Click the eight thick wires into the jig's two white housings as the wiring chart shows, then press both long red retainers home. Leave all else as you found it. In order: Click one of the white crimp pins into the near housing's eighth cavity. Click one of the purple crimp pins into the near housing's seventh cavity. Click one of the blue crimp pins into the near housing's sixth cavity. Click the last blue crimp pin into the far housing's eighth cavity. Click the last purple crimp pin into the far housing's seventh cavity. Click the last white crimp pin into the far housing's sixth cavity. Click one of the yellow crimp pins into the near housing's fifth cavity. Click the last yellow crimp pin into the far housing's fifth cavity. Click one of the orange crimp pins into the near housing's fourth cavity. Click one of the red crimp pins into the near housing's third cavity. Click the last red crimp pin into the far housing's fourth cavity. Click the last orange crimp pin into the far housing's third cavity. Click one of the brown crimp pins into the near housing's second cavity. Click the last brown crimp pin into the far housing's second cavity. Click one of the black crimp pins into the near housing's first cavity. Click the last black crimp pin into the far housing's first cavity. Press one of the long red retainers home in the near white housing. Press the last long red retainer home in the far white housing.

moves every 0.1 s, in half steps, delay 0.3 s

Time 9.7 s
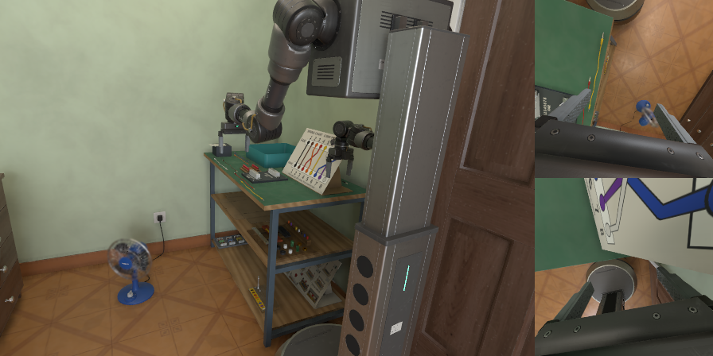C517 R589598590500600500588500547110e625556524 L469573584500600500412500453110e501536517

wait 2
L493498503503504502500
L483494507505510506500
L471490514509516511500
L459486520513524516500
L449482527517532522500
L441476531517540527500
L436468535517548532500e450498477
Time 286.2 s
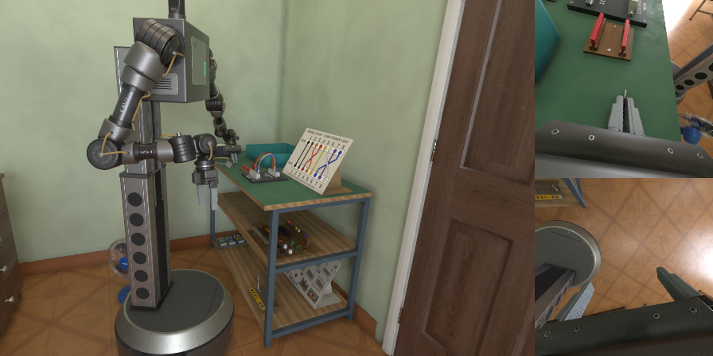C517 R455606500510598480552478418110e377559494 L457622724525571434407500464005e427528714

L500472500
L494452508504494505500
L487438511506488509500
L480420518507484510500
L478406521507484510500e518344554
L474396523506484512500e485330546
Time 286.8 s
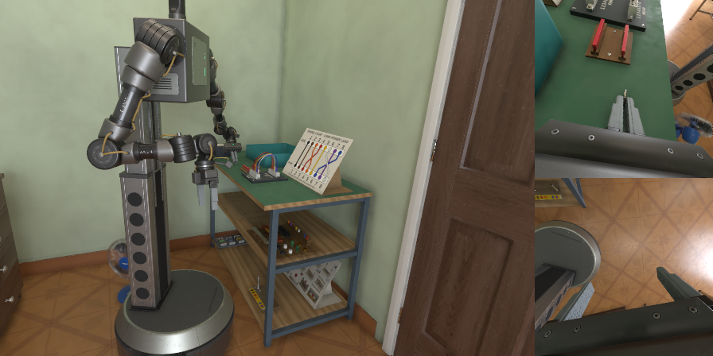C517 R455605500510598480552478418110e377559494 L457616725525572436407499462005e429515721

L474390519505484511500
L476390517503486510500
L480394518500486510500
L485400514499484512500
L490406510497482510500
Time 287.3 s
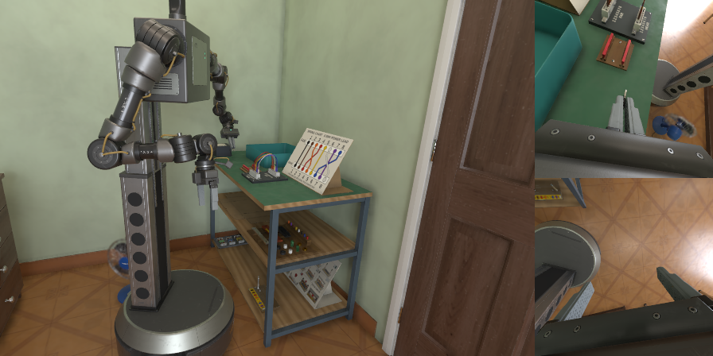C517 R455606500510598480552478418110e377559494 L452592730528578444414494449005e425476731

L496406502495476514500
L503404492492470519500
L507402483488464524500
L512400476485462524500
L518396468483454527500e458418465
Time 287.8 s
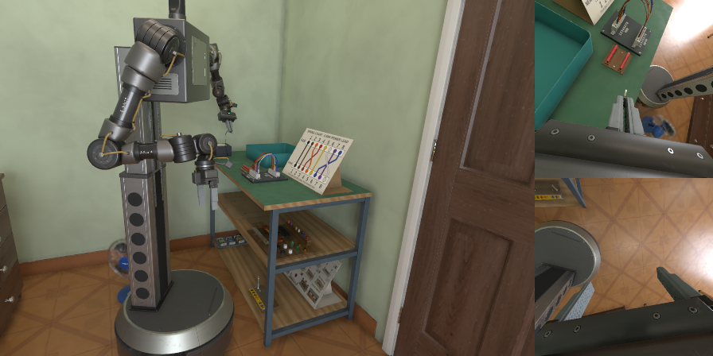C517 R455606500510598480552478418110e377559494 L449567732529581448426485435005e416452728

L526392457480448532500
L535402441476446534500
L544418428474444536500
L551432421473444537500e465472477
L555442416472446536500
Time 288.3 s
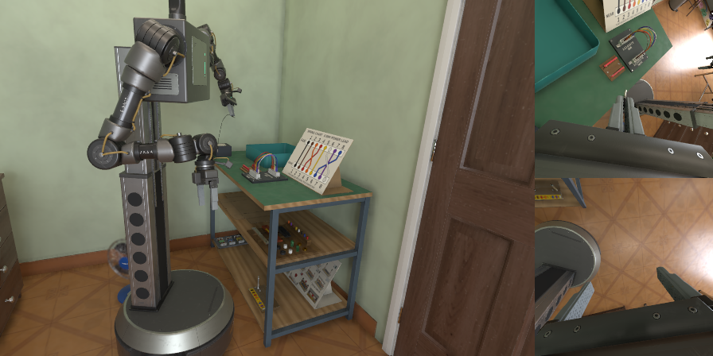C517 R455606500510598480552478418110e377559494 L453542725529581449463460416005e407432719

L561458408472446536500
L566476397472446536500
L572490389473448535500
L575498384473450535500
L575502381473452535500
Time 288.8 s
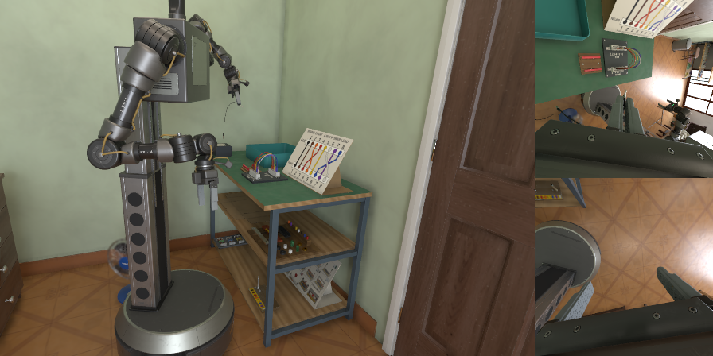C517 R455606500510598480552478418110e377559494 L466527703529578445520438424005e401429717

L576504380473454535500
L575504381474456536500
L574502383476456537500
L574502383479458537500
L570504385482460536500
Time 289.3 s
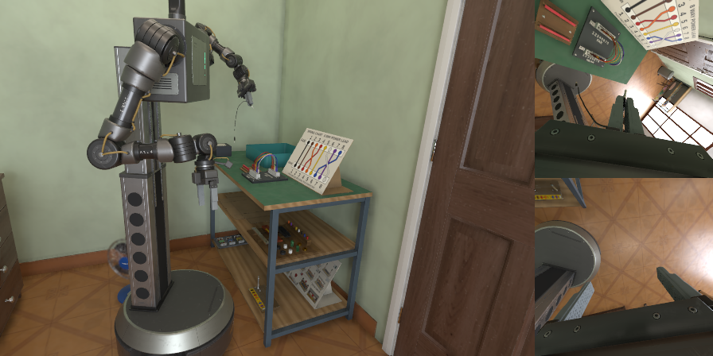C517 R455605500510598480552478418110e377559494 L485527673530574440565438456005e412442725

L565506392484462536500
L561506401488464533500e638698485
L562514406493464534500e664670450
L561530404501466537500e682616423
Re502500494 L558548401507466539500e680564409
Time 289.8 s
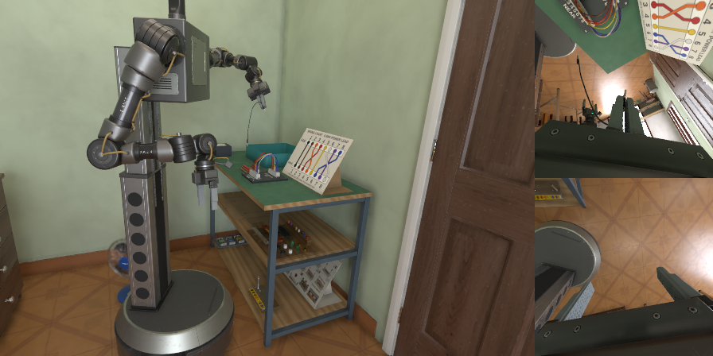C517 R455606500510598480552478418110e377559494 L502528645528573438591459493005e440481729

L554558406512464538500e660516406
L548570416516462536500e638496407
L538590433517464532500e607490414
L525606454519468526500e581488428
L509614477519474518500e555496443
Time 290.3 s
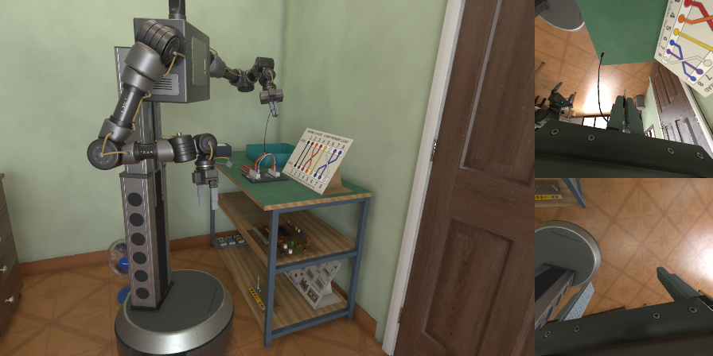C517 R455606500510598480552478418110e377559494 L517538621521583448597490522005e481496708

L492604494517480514500e532508462
L477586508514482512500
L467570518511488508500
L463564525512496504500
L462550529512502501500
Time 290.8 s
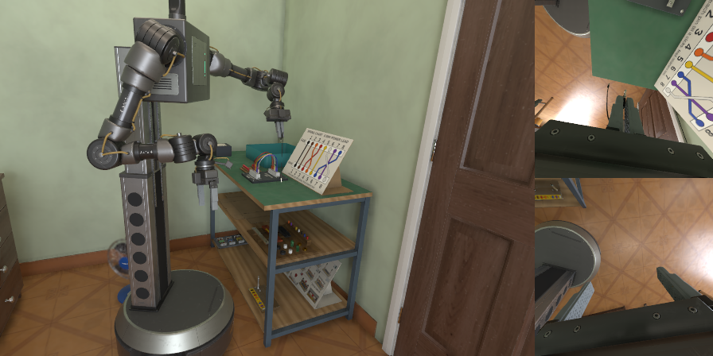C517 R455606500510598480552478418110e377559494 L520564612514593466590502543005e494497694

L460528533512504501500
L460508533510504503500e495484514
L463500528e496474517
L473498520e493480517
hold
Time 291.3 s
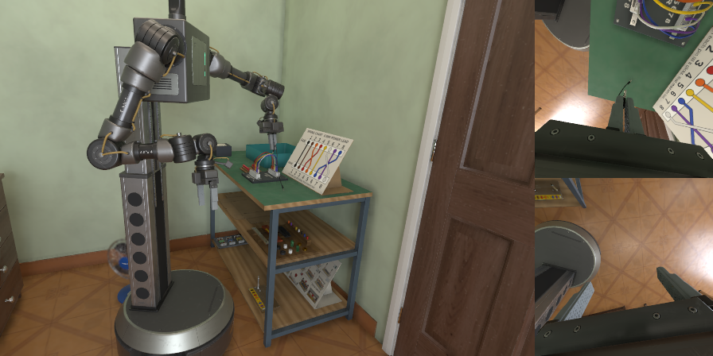C517 R455606500510598480552478418110e377559494 L511576619513596475589500545005e492501696

hold
hold
hold
L470504501498498496500
L437512506493494493500
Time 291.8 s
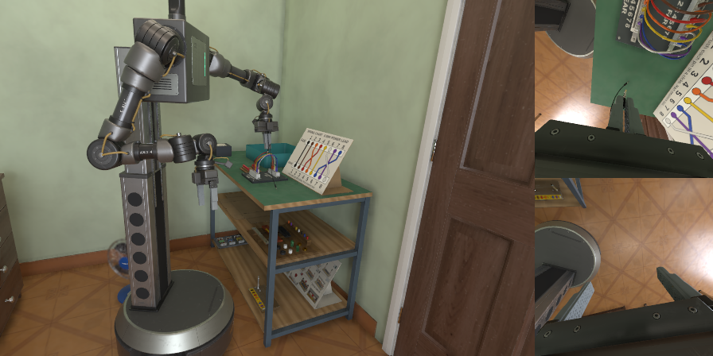C517 R455605500510598480552478418110e377559494 L507575623512597477589500545005e491498698

L415530523486488488500
L413546539479486485500
L423554553477484484500
L438554564477484484500
L453548577476482483500
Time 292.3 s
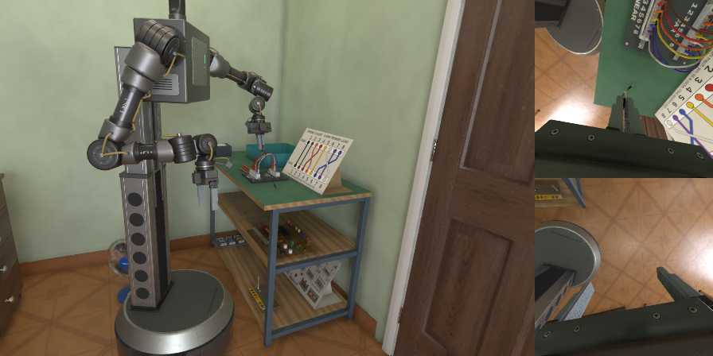C517 R455606500510598480552478418110e377559494 L495579625518594472587498550005e476505708

L463540594475482480500
L471532610475480477500
L476528616475482477500
L501528606478486482500
L533532585486492488500
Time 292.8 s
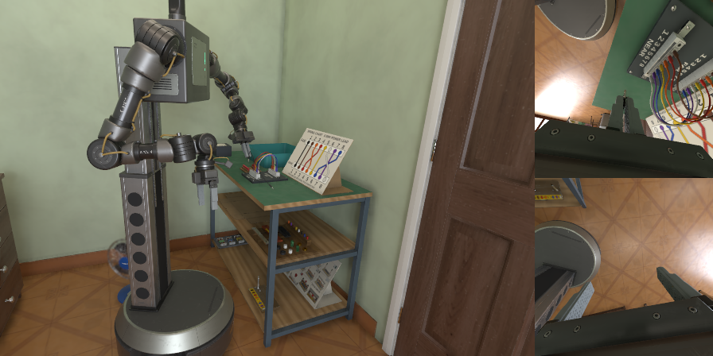C517 R455606500510598480552478418110e377559494 L480592643535584458578499562005e438499726

L549534555492496494500
L542536530
L524526512
L509514504
L502502501
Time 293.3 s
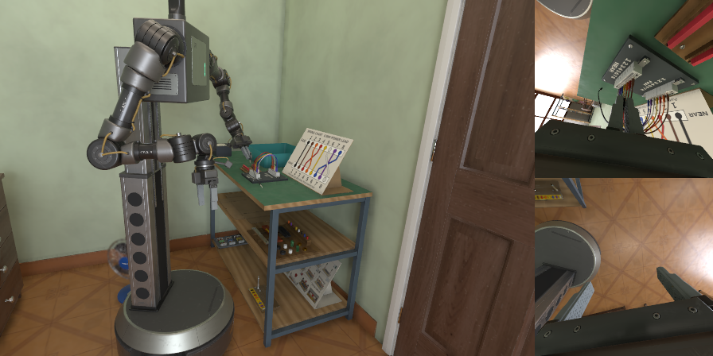C517 R455606500510598480552478418110e377559494 L485600664548573450572500569005e434497727

hold
hold
L500504500
L498508499
L498512499
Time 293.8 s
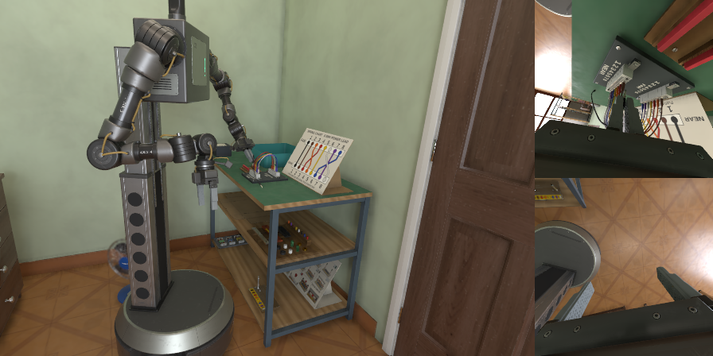C517 R455606500510598480552478418110e377559494 L487602665548573450572500569005e435498727

L498512499502500501500
L497512500
L498510499
L500512500
L500512500e510506497
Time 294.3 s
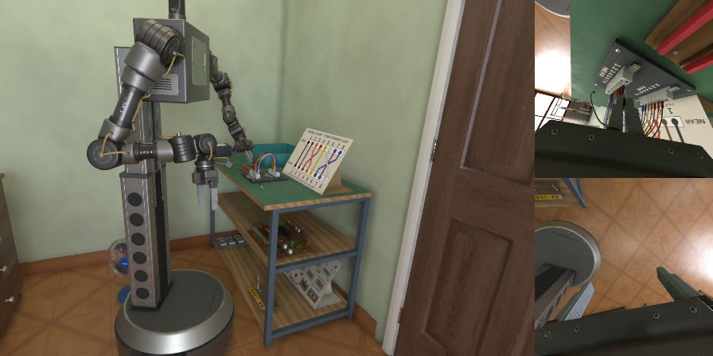C517 R455606500510598480552478418110e377559494 L486605665547573451572500569005e435500726

L498510499
L500508500
L500510500
L500508500
hold
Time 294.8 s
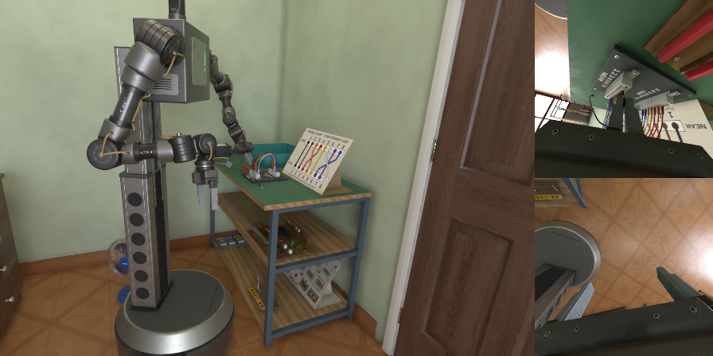C517 R455606500510598480552478418110e377559494 L486607665547573451572500569005e436502726

hold
hold
hold
L501502498
L501506498
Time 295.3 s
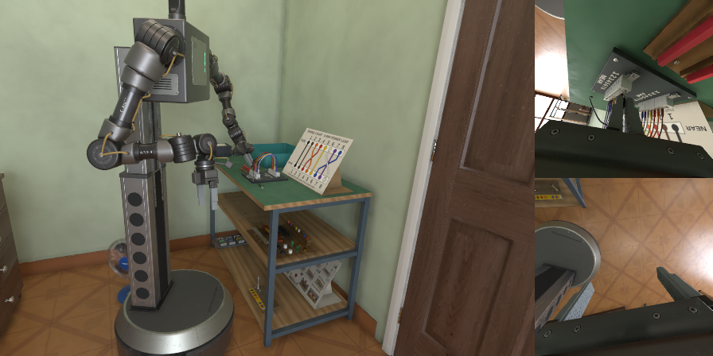C517 R455606500510598480552478418110e377559494 L486609665547573451572500569005e436503725

L498510499
L498514499
L497516500
L496514502
L496516502
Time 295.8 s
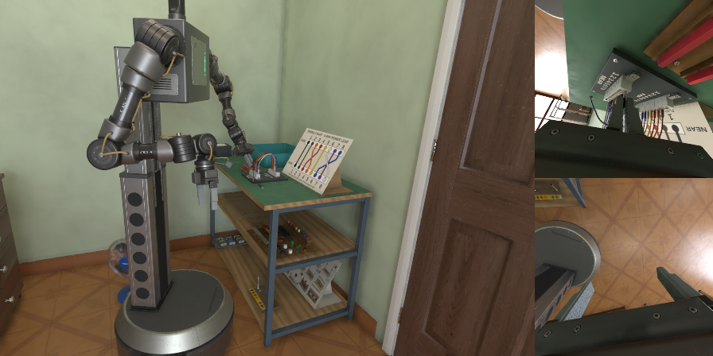C517 R455606500510598480552478418110e377559494 L486609665548573451572499569005e436504725

L495518504
L495518504
hold
hold
L496512502
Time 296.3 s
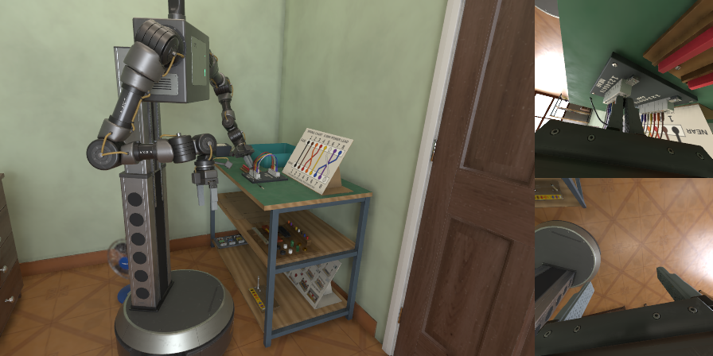C517 R455606500510598480552478418110e377559494 L486611665548572450572500569005e436506724

hold
L497508500
L500502500502500501510
L500500500500500500509
hold
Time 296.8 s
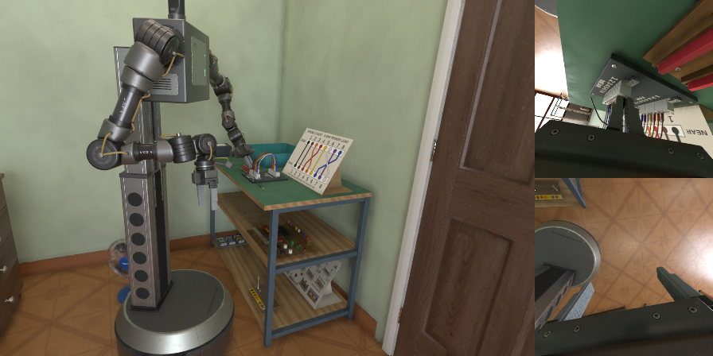C517 R455606500510598480552478418110e377559494 L486611665548572450572499569005e436506724

hold
L499498502
L490482510
L478460521
L474426526504504498500
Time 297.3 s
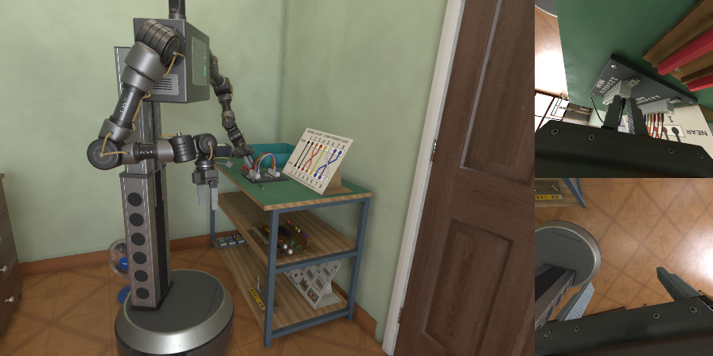C517 R455605500510598480552478418110e377559494 L486611665548572450572499569014e436506724

L480400515509510494500
L497402490524534483500
L514430463542560471503
L528454444554578462500
L531468439555584461500
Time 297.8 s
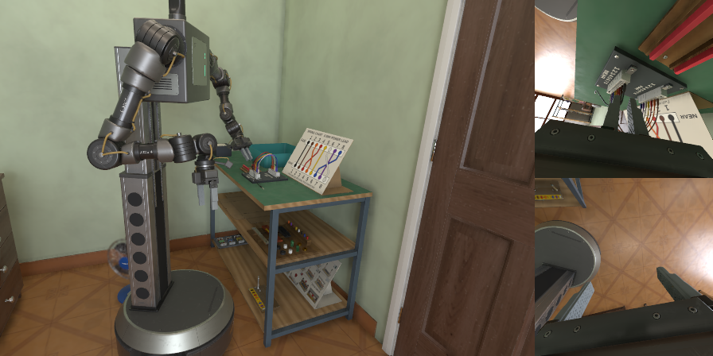C517 R455605500510598480552478418110e377559494 L482595669548573451575494566014e432488729

L530476438552584461500
L529482435551586463500
L527486431550588464500
L527492428550588464500
L525498427549590466500e570556471
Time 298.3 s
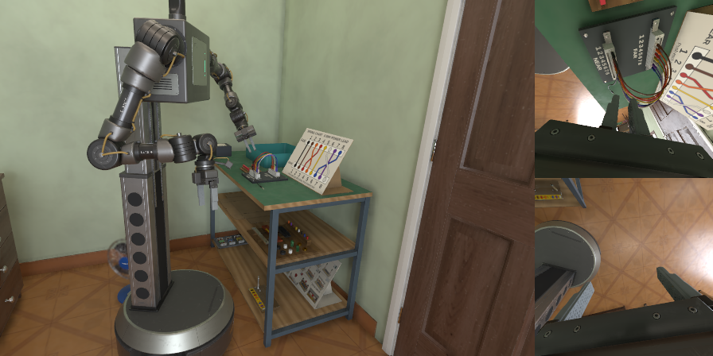C517 R455605500510598480552478418110e377559494 L488585655541580456587452494017e437490728

L522504427546592469503
L522516435544592470500
L516530440542592471500
L512542445541592473500
L510550448539594473500
